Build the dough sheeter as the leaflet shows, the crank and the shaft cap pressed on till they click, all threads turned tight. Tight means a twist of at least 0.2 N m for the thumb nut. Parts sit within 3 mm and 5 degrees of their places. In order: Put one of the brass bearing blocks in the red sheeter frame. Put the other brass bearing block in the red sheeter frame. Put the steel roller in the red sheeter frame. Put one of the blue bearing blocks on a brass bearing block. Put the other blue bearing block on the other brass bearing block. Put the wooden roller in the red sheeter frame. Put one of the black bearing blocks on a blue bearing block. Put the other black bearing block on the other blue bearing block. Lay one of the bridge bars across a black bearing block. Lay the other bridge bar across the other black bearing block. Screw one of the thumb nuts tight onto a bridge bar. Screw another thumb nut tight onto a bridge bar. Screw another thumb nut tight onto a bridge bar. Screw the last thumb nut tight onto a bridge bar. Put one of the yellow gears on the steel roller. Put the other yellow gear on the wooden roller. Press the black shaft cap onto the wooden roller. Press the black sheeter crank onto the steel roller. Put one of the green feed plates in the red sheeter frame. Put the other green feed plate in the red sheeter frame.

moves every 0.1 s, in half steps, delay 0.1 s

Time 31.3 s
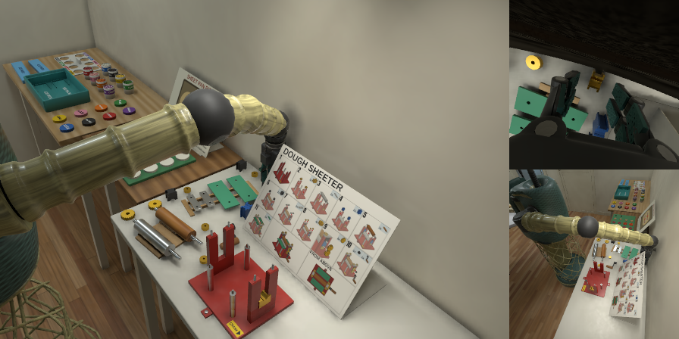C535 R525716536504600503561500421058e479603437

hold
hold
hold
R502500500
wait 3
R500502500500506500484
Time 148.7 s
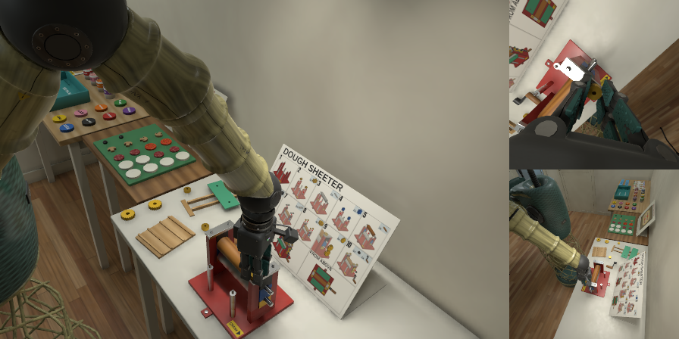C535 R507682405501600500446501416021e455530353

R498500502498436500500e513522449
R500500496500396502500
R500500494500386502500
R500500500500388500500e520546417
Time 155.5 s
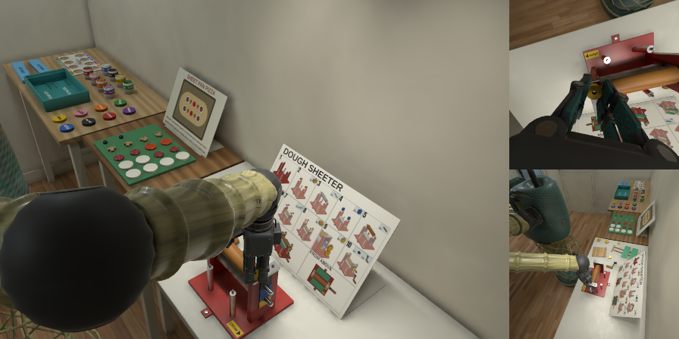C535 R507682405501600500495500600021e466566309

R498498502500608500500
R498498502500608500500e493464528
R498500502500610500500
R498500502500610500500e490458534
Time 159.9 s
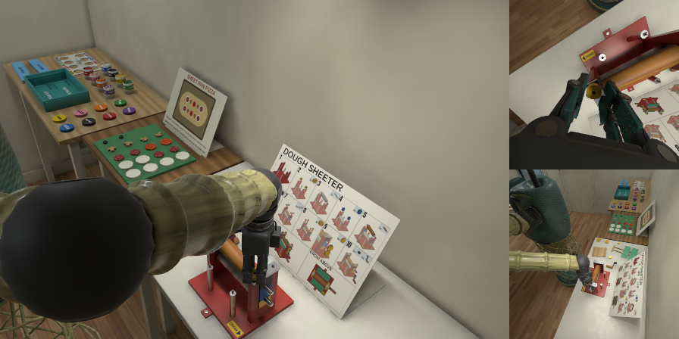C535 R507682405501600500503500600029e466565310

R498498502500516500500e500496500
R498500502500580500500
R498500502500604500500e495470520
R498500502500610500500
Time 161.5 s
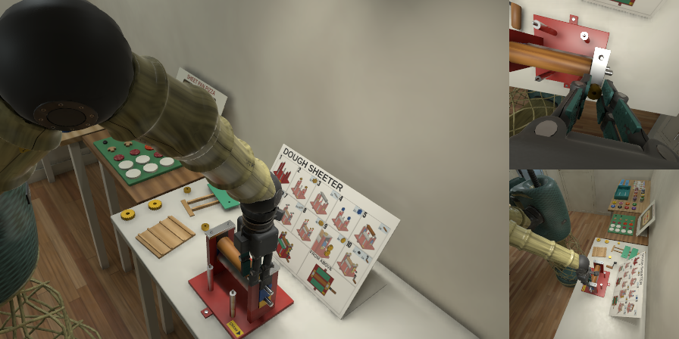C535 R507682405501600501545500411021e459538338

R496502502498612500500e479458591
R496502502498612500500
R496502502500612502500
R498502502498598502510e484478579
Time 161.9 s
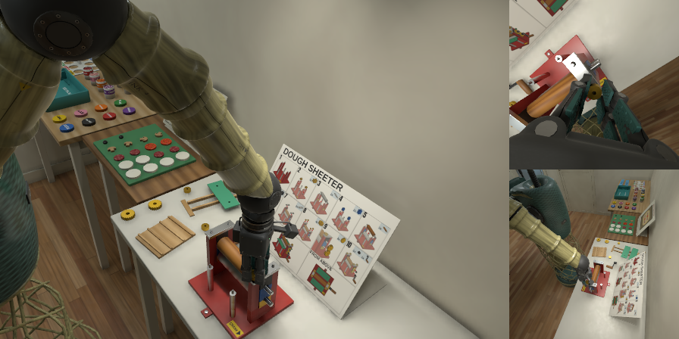C535 R507682405501600500464501407021e454528356

R498502502498520500508
R498500502498436500500
R498500498500396502500e522528417
R500500496500388500500
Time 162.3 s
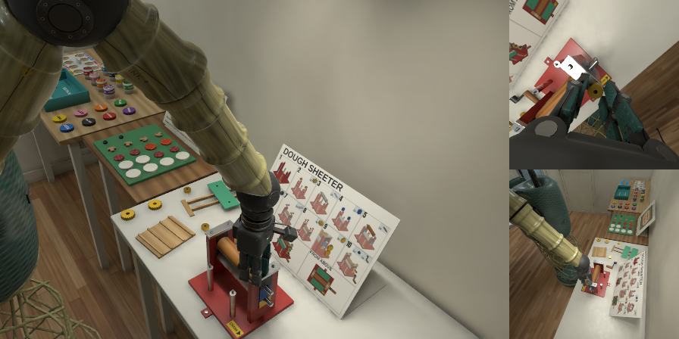C535 R507682406501600499467500405029e453527361

R502500500500388500500e523542409
R500498504500386500500
R500498502500388500500
R500500500500388500500e520550421
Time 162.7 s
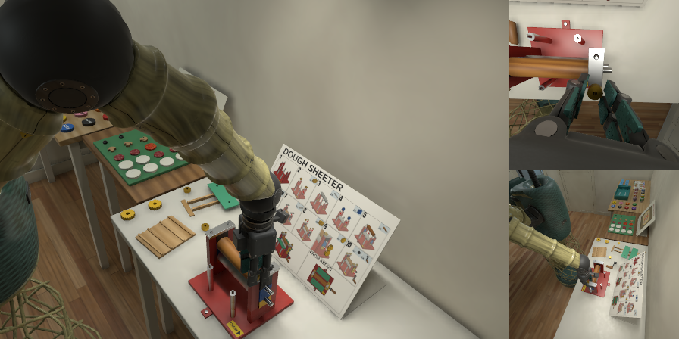C535 R507682406501600500549499413029e458536342

R500500500500388500500
R500500500500388500500e516554433
R498500502500388500500
R498500502500388500500e513550447
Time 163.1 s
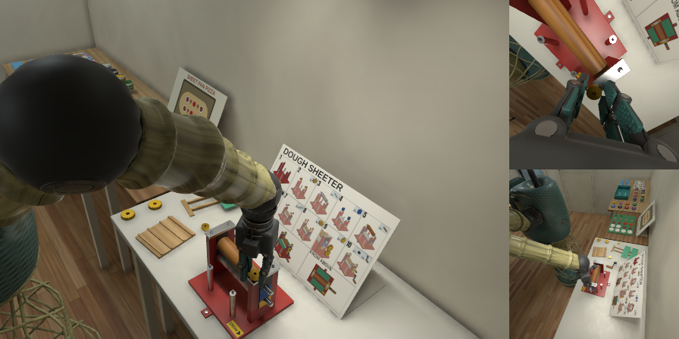C535 R507683405501600500597499477029e462546327

R498498500500390500500
R500500500500398500500e510542458
R500500500500432500500
R500500502500474500500
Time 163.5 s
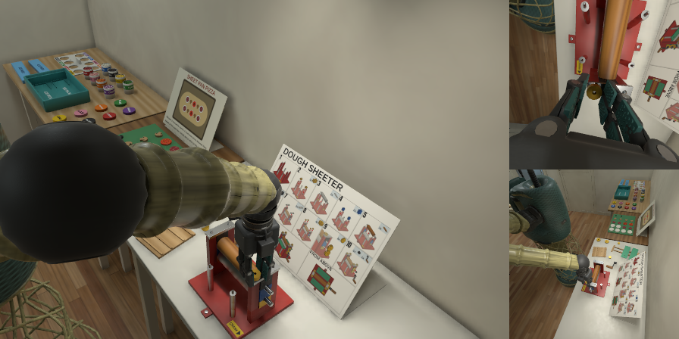C535 R507682405501600500586499551029e464556316

hold
R498498502
hold
hold
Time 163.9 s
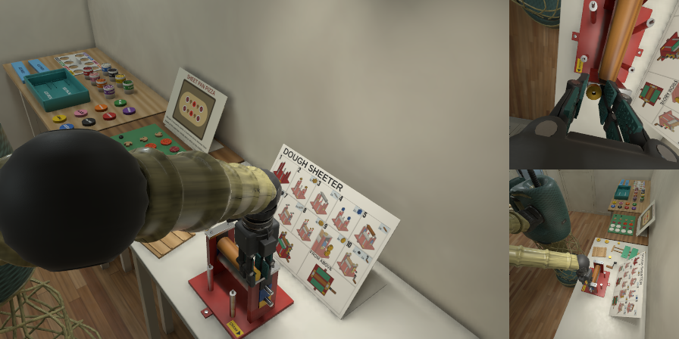C535 R507682405501600500583500556029e465557315

R500500502500542500481
R500500502500584500500e494470530
R498498502500602500500
R498500502500602500500e490460540
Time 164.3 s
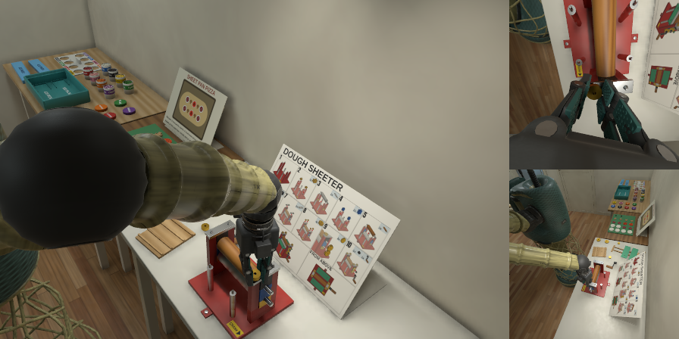C535 R507683405501600500598499519022e464554318

R498500502500602500500
R498500502500600500500e487456551
R498500502500602500500
R498500502500602500500e485454561
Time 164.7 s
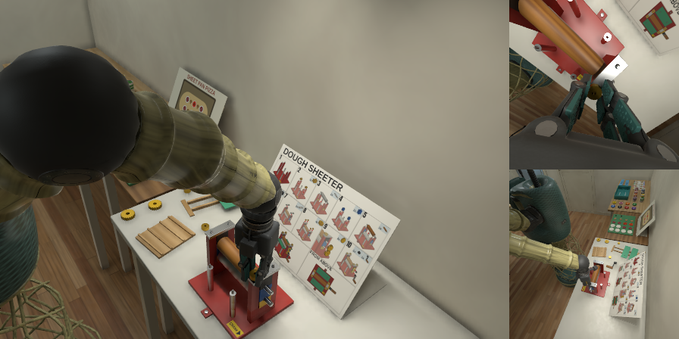C535 R507683405501600500579499439021e461543331

R498500502498602502500
R498500502498602502500e484456573
R498500502500602500500
R498500502500602500500e480458579
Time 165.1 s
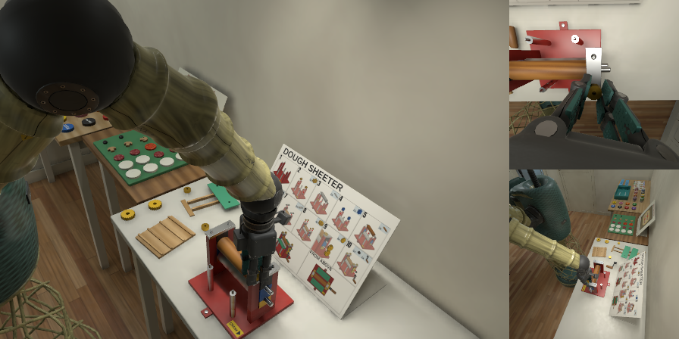C535 R507683405500600500526500403020e459536342

R498500502498604500500e482462583
R498500502498598500500
R498500502498574500500
R498500502500546500500
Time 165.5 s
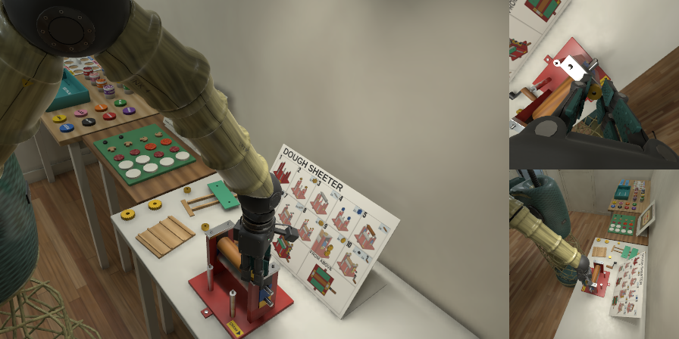C535 R507683405501600500457500410021e455528358

R498500502500524500500
hold
hold
R498500502500518500500
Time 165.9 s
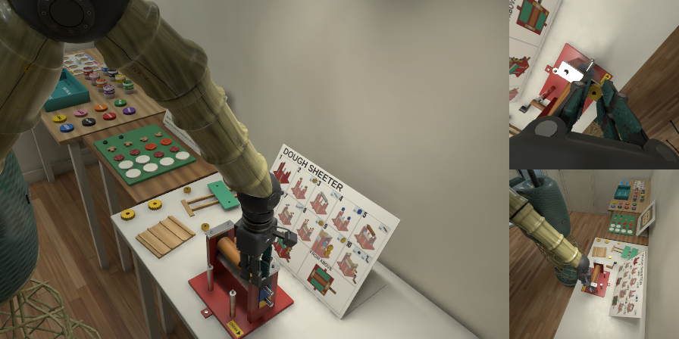C535 R507683405501600500444500417021e453526364

R498500502500532500500
R498500502500530500500e495496516
R498500502500522502500
R498500500500514502500
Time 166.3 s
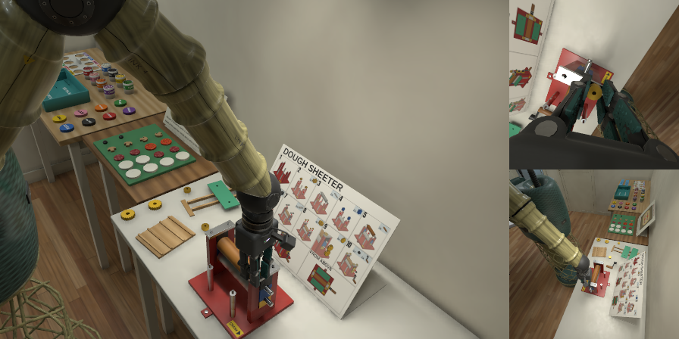C535 R507683405501600500431501427021e452525367

hold
hold
R498500502500504500511
hold
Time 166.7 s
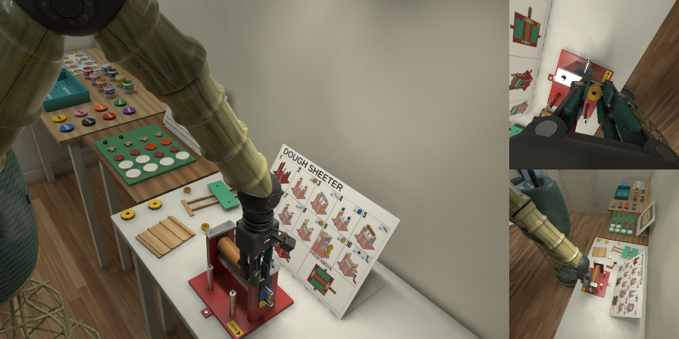C535 R507683405501600500429500430021e452525367

R498498502500502500500
hold
hold
hold
R500496500
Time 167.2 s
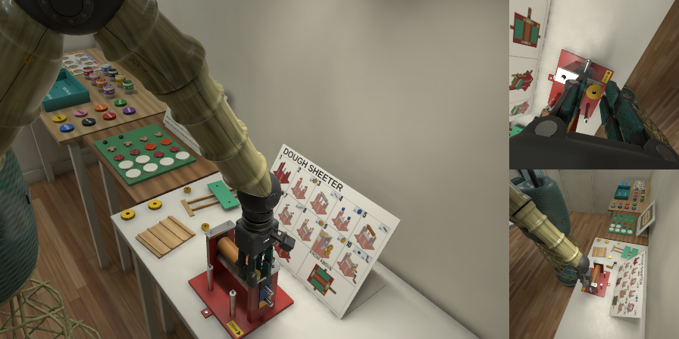C535 R507682406501600500428500430033e452525367

R498484500
R498470504
R491452518
R484442535500498500500
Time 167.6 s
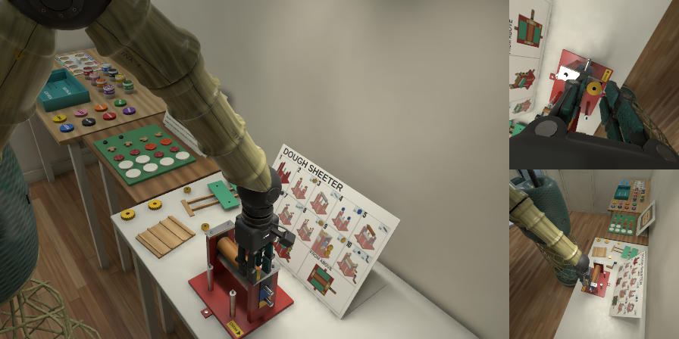C535 R507678406501600500428500431033e450524366

R473452561500488500500e469476514
R464470582500474500505e483488525
R459488594500452500500e501500526
R459502596500436502506e515510521
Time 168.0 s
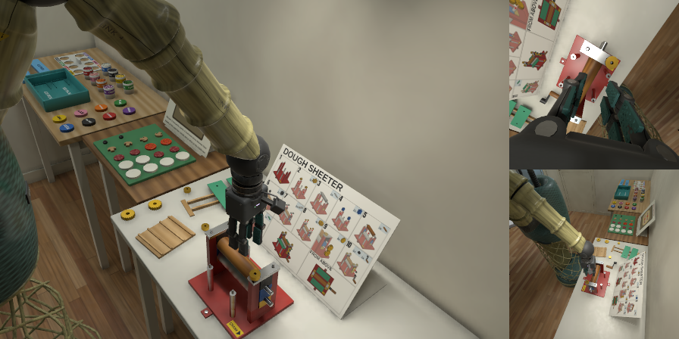C535 R501669420501600500438500421038e443519370

R457510594500430502500e527520521
R457516594500428502503e533524524
R459520596502426500500e537528528
R459524594502426500504e538532532
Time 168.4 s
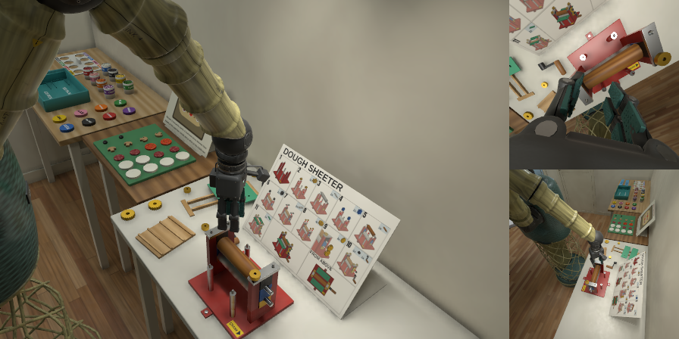C535 R490672443501600499493499400045e450523378

R459528592502428502500
R459530590502428502503
R459536590502428502500
R461542588502428500503e544552548
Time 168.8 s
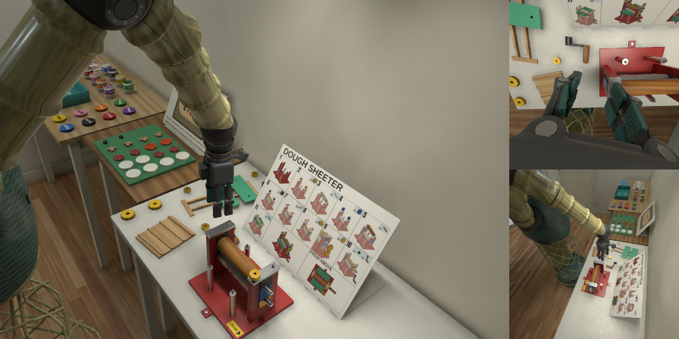C535 R483678460500600499540499408052e456529385

R462550582502432500500
R464558578502440502500
R468568572502462502500
R471578565502482500500
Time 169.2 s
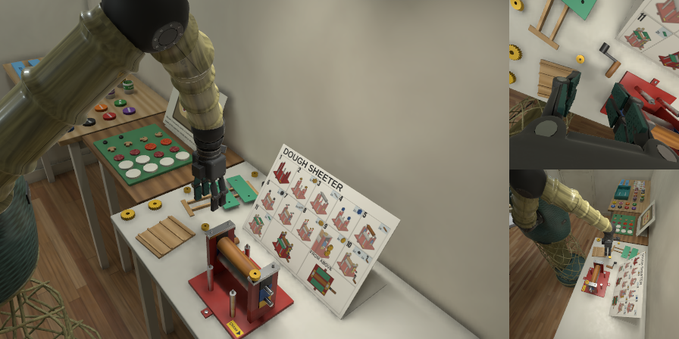C535 R475689478499600499577500436055e464540398

R475588551e512554585
R482594537e514558577
R491590522
R495578512
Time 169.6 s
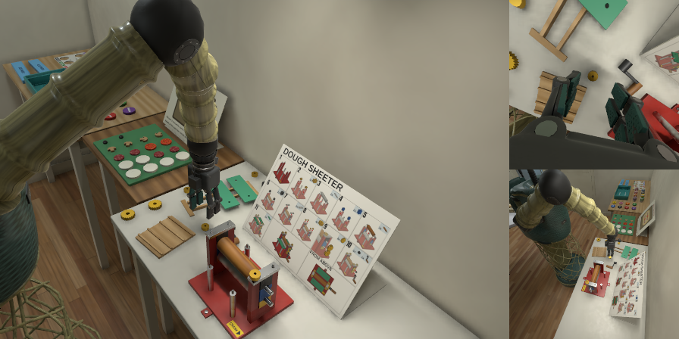C535 R470708488499600499580500440055e467552415

R498554504
R498532500
R500516498
hold
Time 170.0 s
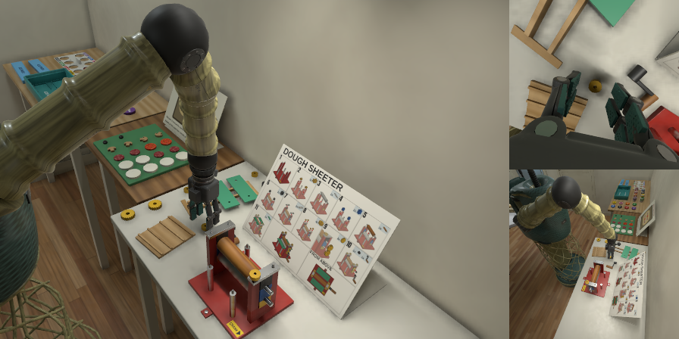C535 R470719489500600500580500440055e468560424

hold
hold
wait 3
R500500498
hold
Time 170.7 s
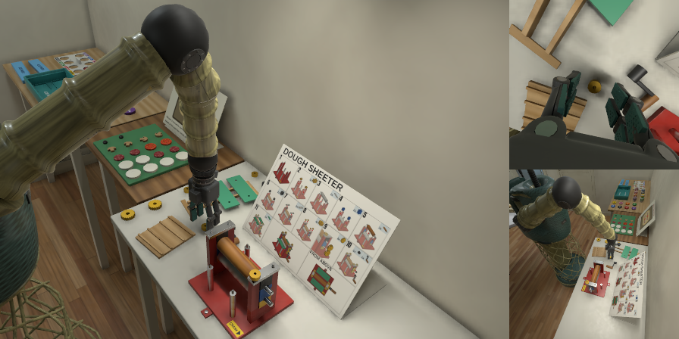C535 R470719489500600500580500440055e468560425

hold
hold
R500514500500500500482
R500528500
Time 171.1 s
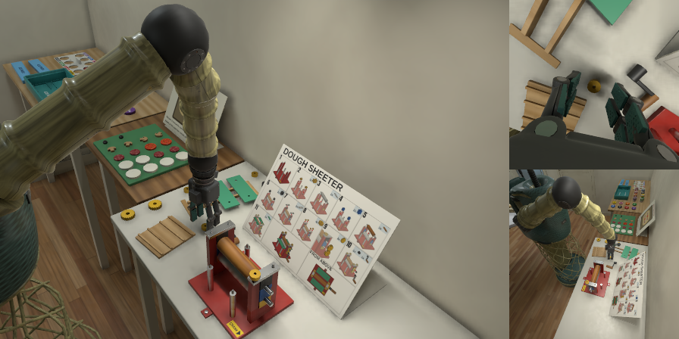C535 R470719489500600500580500439055e468560425

R500530500
R500524500e506518508
R498512500
hold
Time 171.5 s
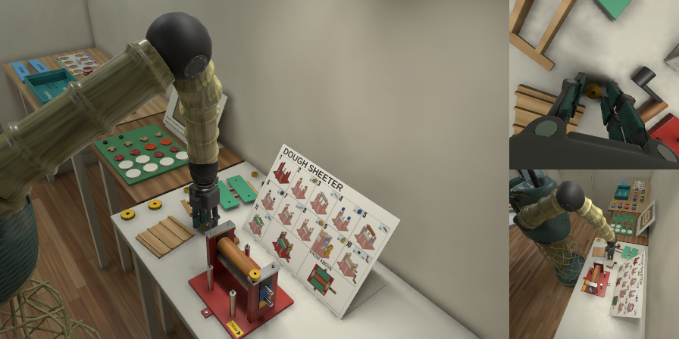C535 R470725489500600500580500440037e469564428

hold
R500500500500498500472
hold
hold
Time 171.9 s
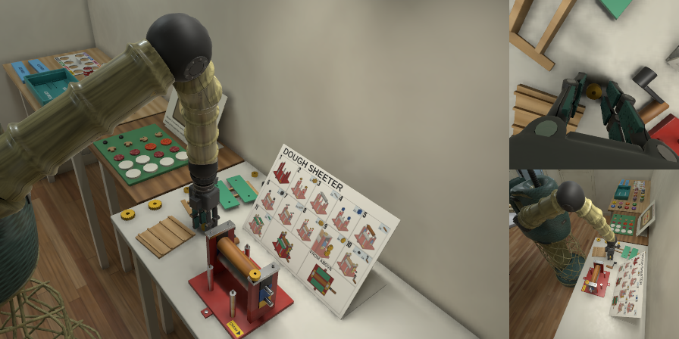C535 R470725489500600500580500440033e469564428

hold
hold
hold
R500484500
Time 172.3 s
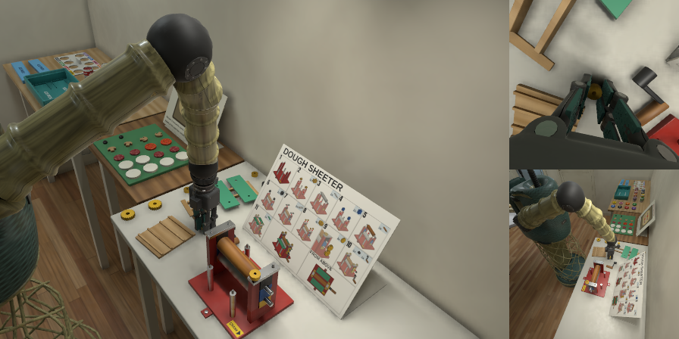C535 R470725489500600500580500440021e469564428

R500464498
R502436494
R507414488e495446440
R515402479500498500500e498442420
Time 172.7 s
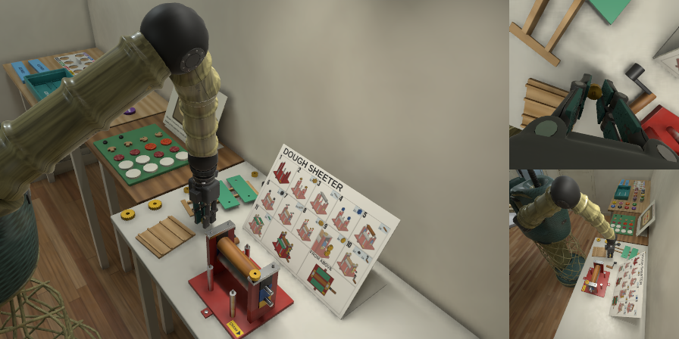C535 R471715488500600500580500440021e468559424

R522402467500492500500e503448408
R528408457500472500500e512462392
R533418452500448502500
R535430446500430502500
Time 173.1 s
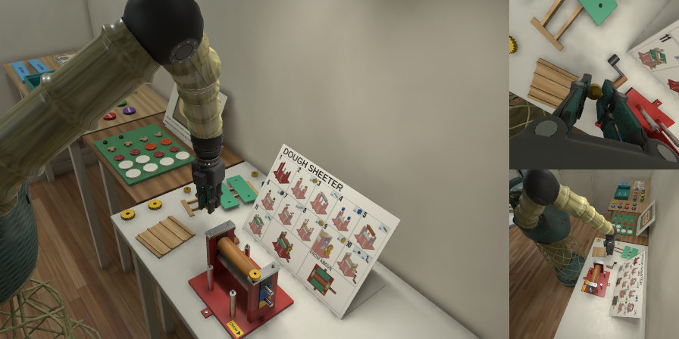C535 R476695481500600500588500453021e468548404

R537438444500420500500
R539444440500416498500e526516379
R539450438500418500500e524524381
R541456436500418500500e518528387
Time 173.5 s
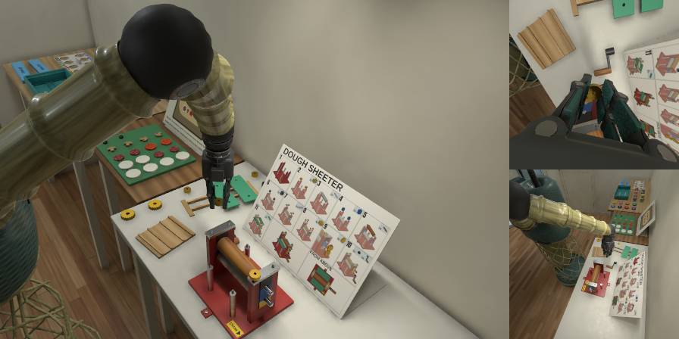C535 R485680466500600501599500517021e475550371

R544460434500416500500e512530390
R544462432498416500500e508532394
R546466430498418498500e503534398
R546470428500416498500e499536402
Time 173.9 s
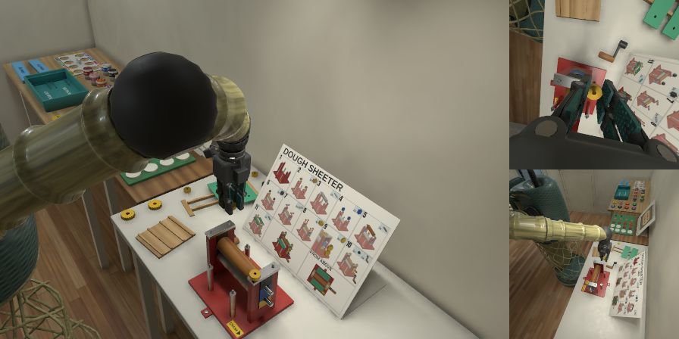C535 R493673453500600500576500565021e477555353

R546472428500418500500e497538408
R546474428498418500500e495538412
R548478426498418500500
R550484423500424500500
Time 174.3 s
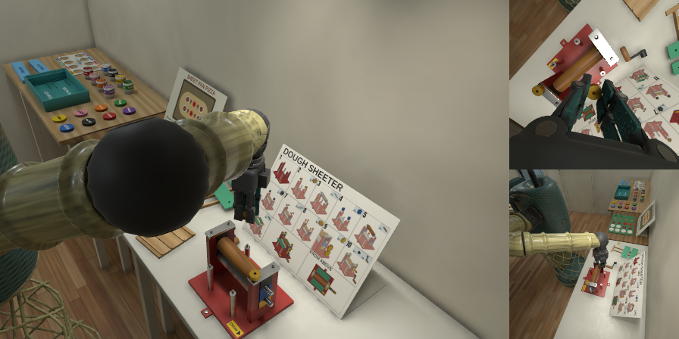C535 R503667437500600500525500597021e476563332

R552490419500436500500
R552506421500462498500e486540431
R548526426498484498500e489540443
R533546448
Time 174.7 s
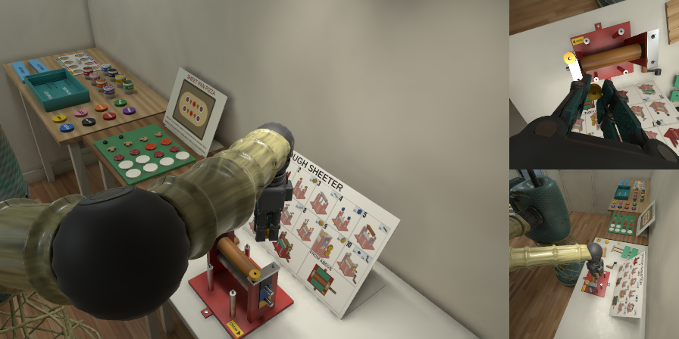C535 R514667420500600500487500599021e473571315

R522556469
R509548488
R500530498
R498514500
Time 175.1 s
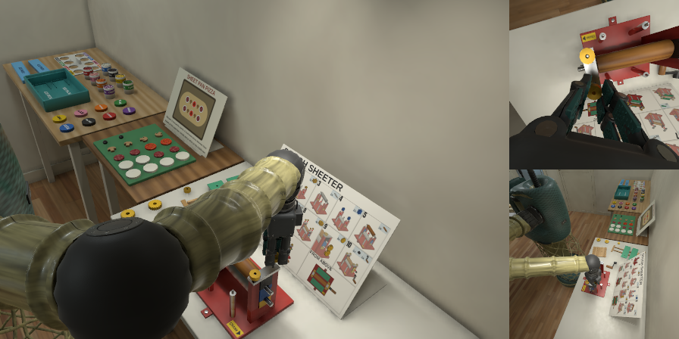C535 R518677414500600499486501599021e473577311

R498504500
hold
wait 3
R498498502
R498498504
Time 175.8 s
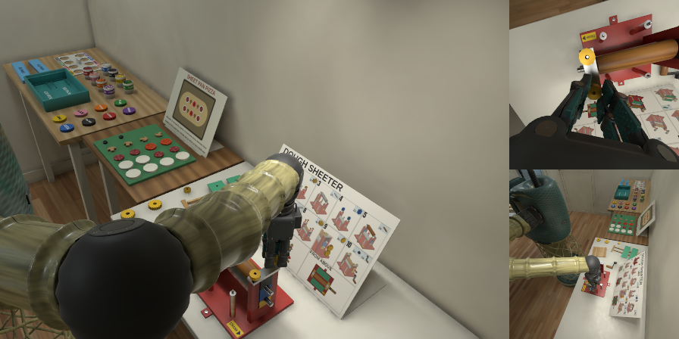C535 R518679413501600499486501599021e474578311

hold
hold
hold
R498508500
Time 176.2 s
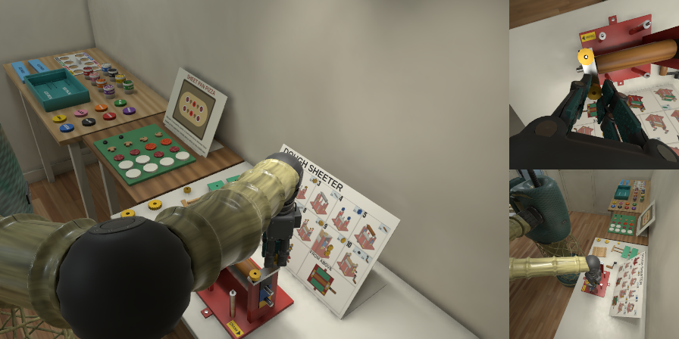C535 R518679414501600499486501599021e474577311

R496514500
R498516502502500500500
R500512502
R498508500
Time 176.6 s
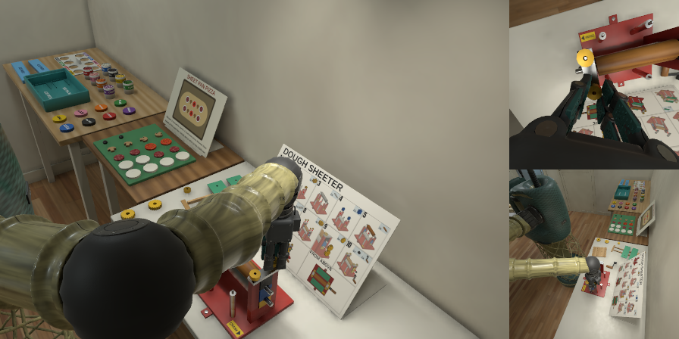C535 R518681414500600500486500599021e474578311

R498504502
hold
hold
R498502502500544500500e502498504
R498502502500588502500
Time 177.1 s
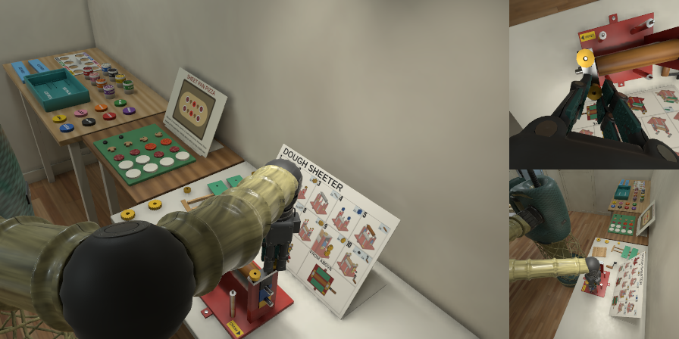C535 R518682414501600500486500599021e474579311

R498502502500608502500
R498502504498608502500e487422551
R498502504498608500500e485408563
R498502504498610500500
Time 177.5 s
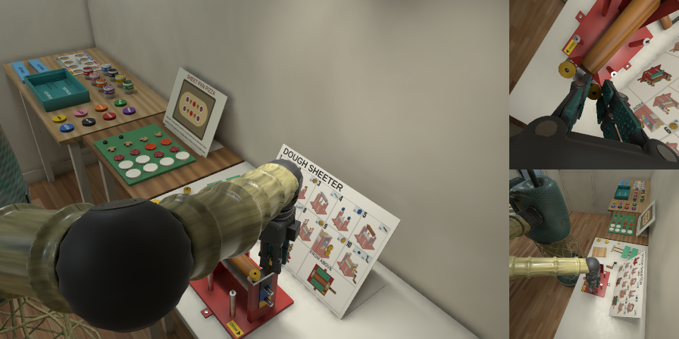C535 R518682414500600501554500584021e473570316

R498502502498610500500
R498502502500612502500e490456540
R498502502500614502500
R498502502500614500500e490458544
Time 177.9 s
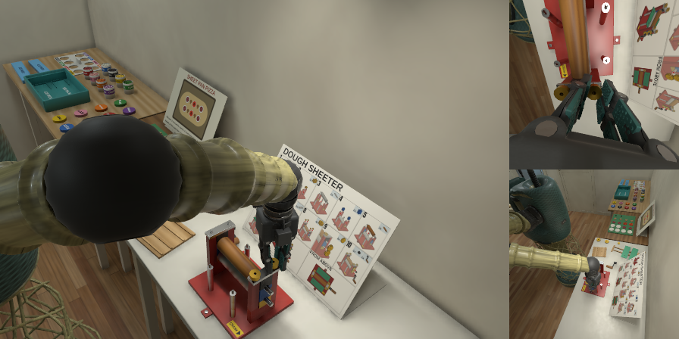C535 R518682414500600500598500519020e470558326

R498502504498614500500
R498502502500614502500e487454555
R498502502500612502500
R498502502498612502500e483456565
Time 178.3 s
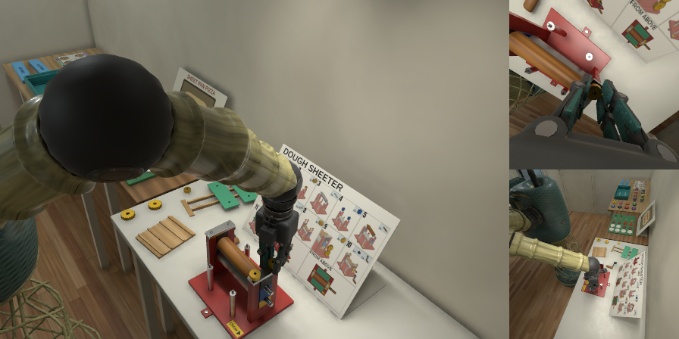C535 R518682414501600501573500432020e466545339

R498502502498614502500
R498502502500612502500e480456577
R496502502498614500500e480458581
R496502502498612500500
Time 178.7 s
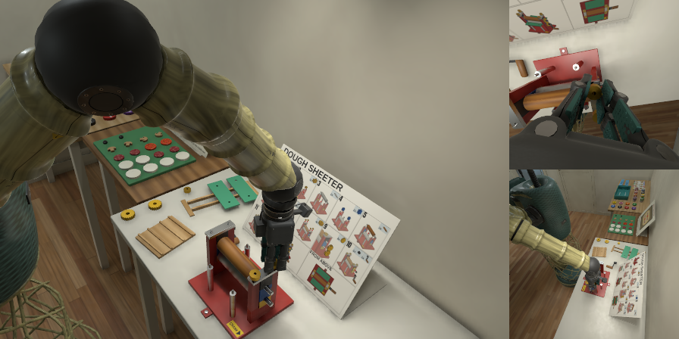C535 R518682414500600501509501400020e463538350

R496504502500612502500
R496504502498610502510
R498502502498546502508e492490540
R498502502500456500500
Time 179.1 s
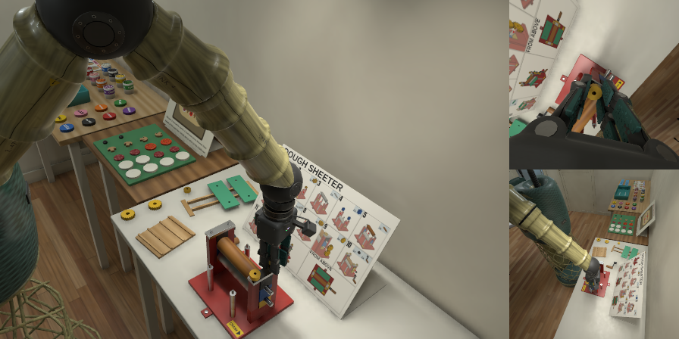C535 R518682414500600500432501427021e458530368

R500500498500402500500e522528423
R500500496500390500500
R500500502500388500500
R500498504500386500500e524544417
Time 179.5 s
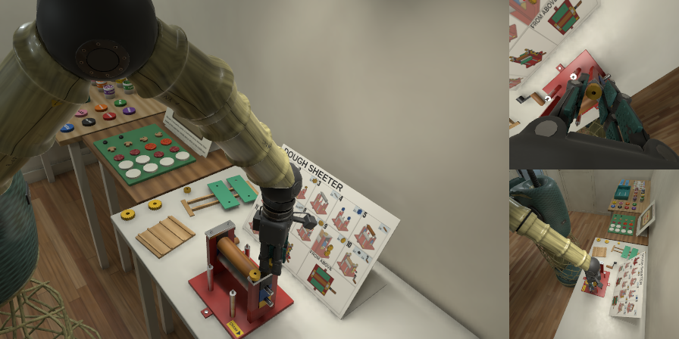C535 R518682413500600500478500402029e461535357

R500498502500386500500
R500500498502388500500e522550423
R500500500502388500500
R500498502502388500500e517550437
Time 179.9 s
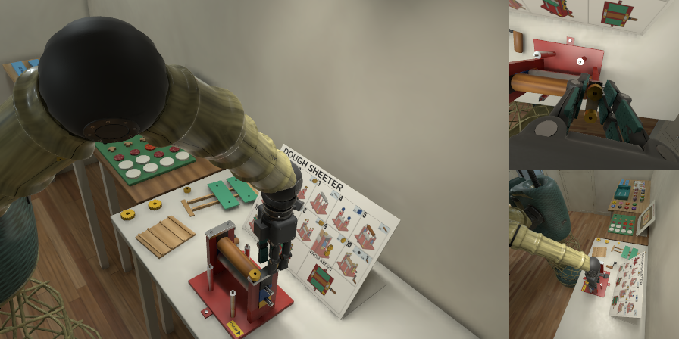C535 R518682414500600500558500419029e466545341

R498498504500388500500e515550443
R498500502500388498500
R500500500500388500500e512546455
R500500500500390500500
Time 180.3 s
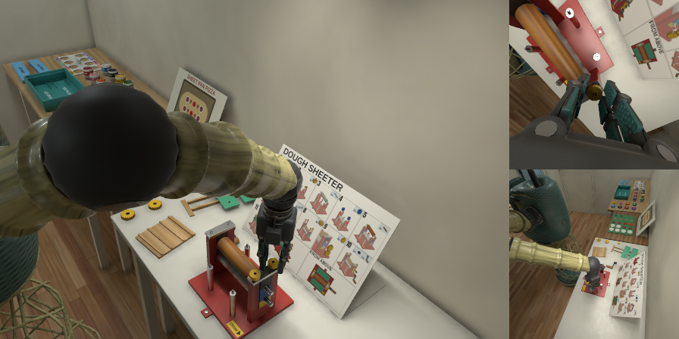C535 R518682414500600500599500489029e470555329

R500500502502392500500
R498500502502394500500e508538468
R498498502500392500500
R498500500500392500500e507536474
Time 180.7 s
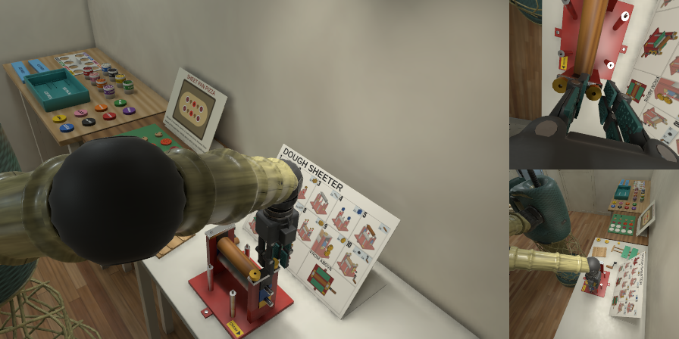C535 R518682414500600500577500564029e472564321

R500500500500394500500
R500500500500394498500e505532476
R498500502500426500487e502504498
R498500502500508500500e493464524
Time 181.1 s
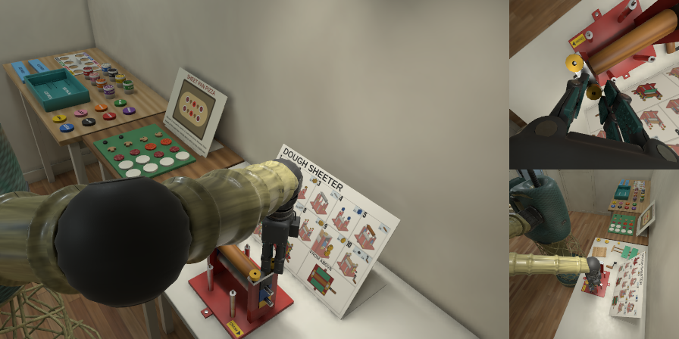C535 R518682414500600500508500600029e473571316

R500498504500576500500
R498498502500606500500
R498498502500610500500e490460530
R498498502500612500500
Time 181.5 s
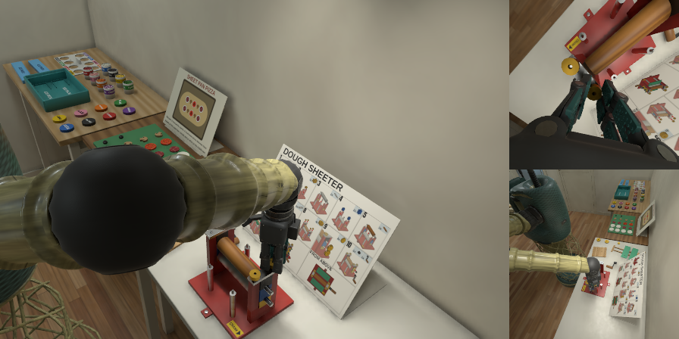C535 R518682414500600500541500591021e471563322

R498498502500612500500e490458538
R498498502498614502500
R498498502500614502500e487454547
R498498502500614500500
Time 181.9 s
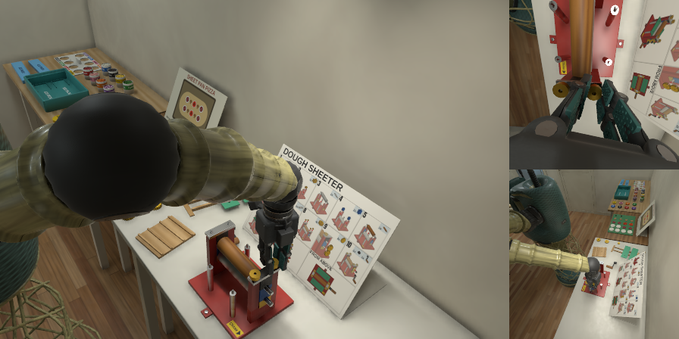C535 R518682414500600500595500531021e469554329

R498498502498612500500e485452559
R498498502498612502500
R498500502498612502500
R496500502498614500500e478454577
